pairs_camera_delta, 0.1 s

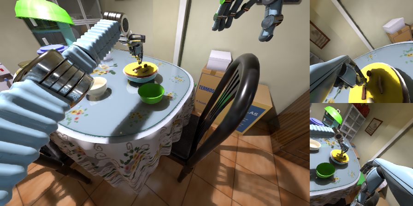R 186 -169 230, 0 74 67, -18 -66 73, 108, tips 16 23 126, 25 155 127, 7 155 127, -11 156 122, -28 156 103. L -87 -249 606, 0 74 67, -20 66 -73, 0, tips 19 -73 126, 16 -104 127, 6 -64 79, -9 -62 60, -21 -61 53. Camera 335, 0 -74 -67

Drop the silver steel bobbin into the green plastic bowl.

R: position x=+0 y=+0 z=+0 | L: position x=+0 y=+0 z=+1 rotation rx=+0.0 ry=+0.0 rz=+0.0 grip=+1 thumb thumb_x=-2 thumb_y=-6 thumb_z=-2 index index_x=+2 index_y=+9 index_z=-2 middle middle_x=+1 middle_y=+1 middle_z=-4 ring ring_x=-1 ring_y=-2 ring_z=-2 little little_x=+0 little_y=-2 little_z=-3
